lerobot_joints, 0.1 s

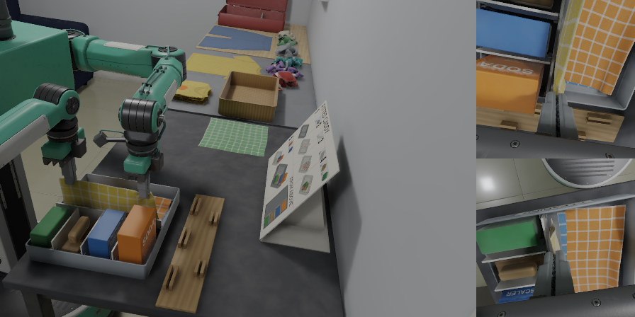R joints 89 53 -77 139 -81 98 -101, 371 -196 946, 0 1 -100, -14 99 1, 2. L joints 96 -7 -89 71 96 -93 86, 560 -176 947, 0 1 -100, -13 99 1, 2. Torso joints 538. Base. Camera 910 -825 1523, -16 83 -53, 96 26 11
{"right_j1.pos": 89.1, "right_j2.pos": 53.1, "right_j3.pos": -76.8, "right_j4.pos": 139.2, "right_j5.pos": -81.2, "right_j6.pos": 98.3, "right_j7.pos": -101.2, "right_grip.pos": 2, "left_j1.pos": 96.3, "left_j2.pos": -6.8, "left_j3.pos": -89.0, "left_j4.pos": 71.4, "left_j5.pos": 95.6, "left_j6.pos": -92.5, "left_j7.pos": 86.1, "left_grip.pos": 2, "t1.pos": 537.8, "forward.pos": 0.0, "left.pos": 0.0, "turn_left.pos": 0.0}

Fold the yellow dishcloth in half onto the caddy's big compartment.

{"right_j1.pos": 89.1, "right_j2.pos": 53.1, "right_j3.pos": -76.8, "right_j4.pos": 139.2, "right_j5.pos": -81.2, "right_j6.pos": 98.3, "right_j7.pos": -101.2, "right_grip.pos": 0, "left_j1.pos": 96.3, "left_j2.pos": -6.7, "left_j3.pos": -89.0, "left_j4.pos": 71.5, "left_j5.pos": 95.6, "left_j6.pos": -92.6, "left_j7.pos": 86.1, "left_grip.pos": 0, "t1.pos": 537.8, "forward.pos": 0.0, "left.pos": 0.1, "turn_left.pos": 0.0}
